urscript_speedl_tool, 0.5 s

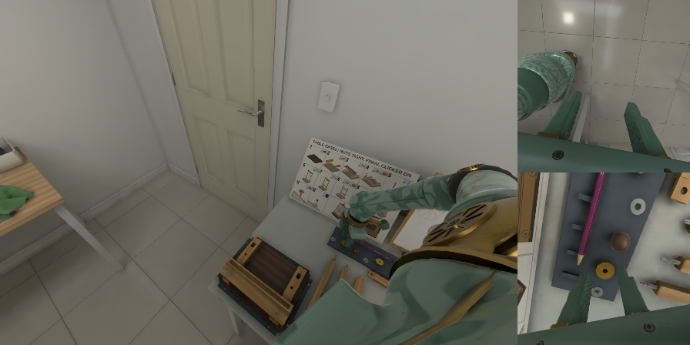R 333 716 416, 1 100 -1, -9 -1 -100, 32. L -515 396 -47, 1 100 -1, -71 1 70, 54. Base. Head -35 42. Camera 765, 0 67 74, 100 0 0

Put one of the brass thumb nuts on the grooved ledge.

speedl(in_tool([-0.001, 0.003, 0.035, 0.00, 0.00, 0.00]), a=5) # right
rq_move(181) # right
speedl(in_tool([0.000, 0.000, 0.000, 0.00, 0.00, 0.00]), a=5) # left
rq_move(129) # left
set_base([0.000, 0.000, 0.000])
set_head([0.00, 0.00])
